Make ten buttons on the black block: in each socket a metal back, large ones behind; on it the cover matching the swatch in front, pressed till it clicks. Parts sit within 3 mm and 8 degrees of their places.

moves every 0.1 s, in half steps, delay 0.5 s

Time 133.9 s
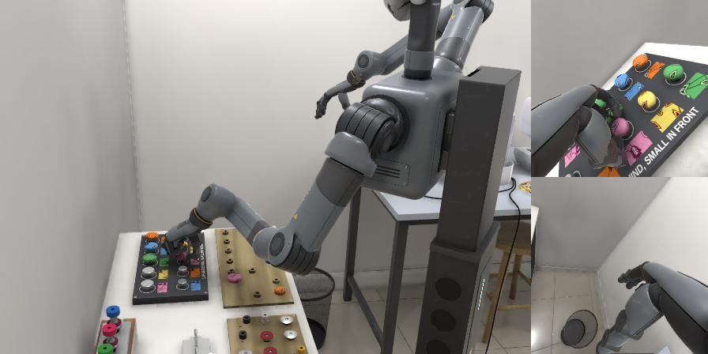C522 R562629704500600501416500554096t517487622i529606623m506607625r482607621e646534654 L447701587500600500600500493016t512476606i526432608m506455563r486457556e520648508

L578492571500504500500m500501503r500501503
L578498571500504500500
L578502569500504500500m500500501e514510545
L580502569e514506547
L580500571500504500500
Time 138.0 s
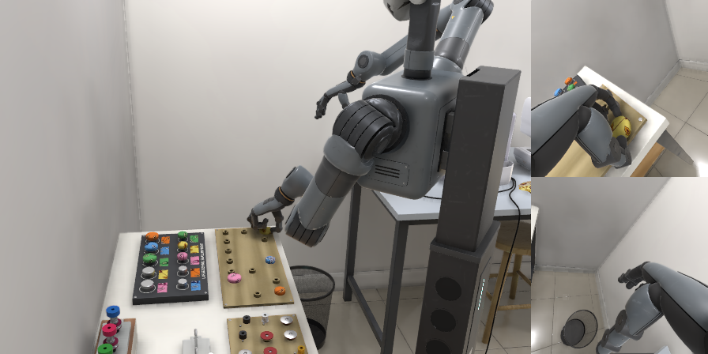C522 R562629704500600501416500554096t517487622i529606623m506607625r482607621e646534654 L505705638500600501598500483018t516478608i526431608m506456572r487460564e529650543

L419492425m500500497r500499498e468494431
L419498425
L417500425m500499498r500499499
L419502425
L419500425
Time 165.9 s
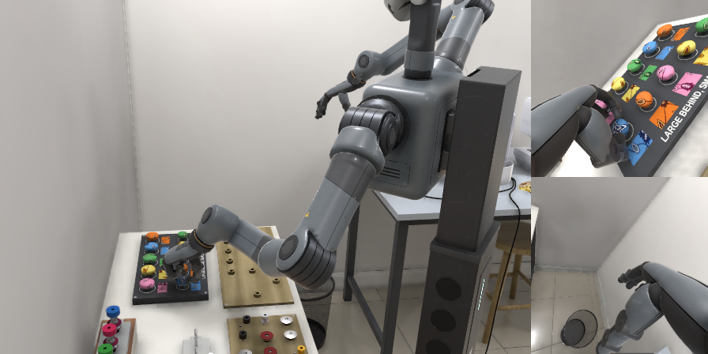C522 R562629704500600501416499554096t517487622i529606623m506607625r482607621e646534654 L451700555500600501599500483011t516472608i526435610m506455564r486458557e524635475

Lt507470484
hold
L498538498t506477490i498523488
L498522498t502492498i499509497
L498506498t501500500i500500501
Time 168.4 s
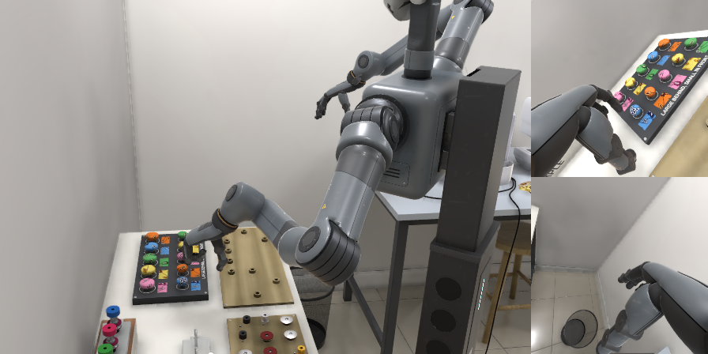C522 R562629704500600501416500553096t517487622i529606623m506607625r482607621e646534654 L471680544500600501599500483045t516496622i527412623m506456575r487460567e535620458

L508498494
hold
hold
hold
hold
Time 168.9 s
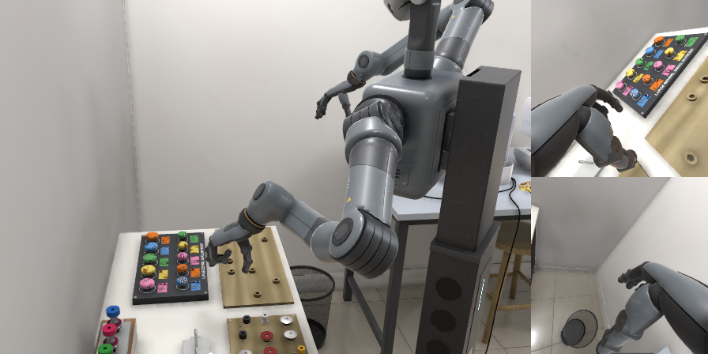C522 R562629704500600501416500554096t517487622i529606623m506607625r482607621e646534654 L483677537500600501599500483046t517496622i527411623m506456575r487460567e546613452

hold
hold
hold
hold
hold
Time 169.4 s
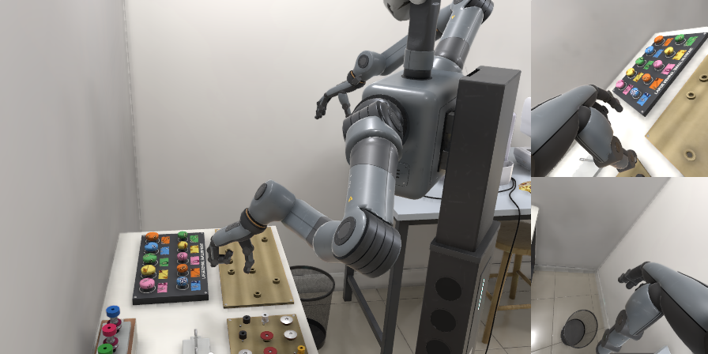C522 R562629704500600501416500554096t517487622i529606623m506607625r482607621e646534654 L484677537500600501599500483046t517496622i527411623m506456575r487460567e546613452

hold
hold
hold
hold
hold
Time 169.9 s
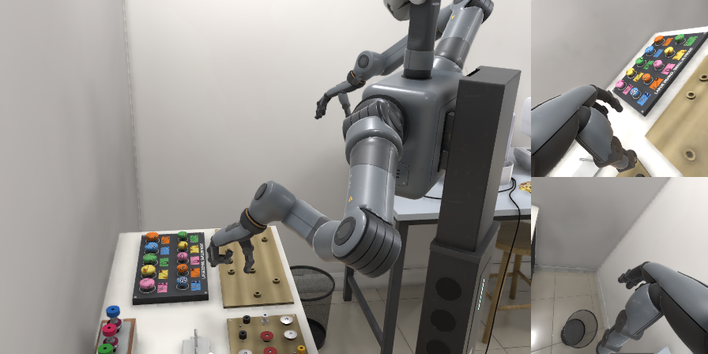C522 R562629704500600501416500554096t517487622i529606623m506607625r482607621e646534654 L484677537500600501599500483046t517496622i527411623m506456575r487460567e546613452

done
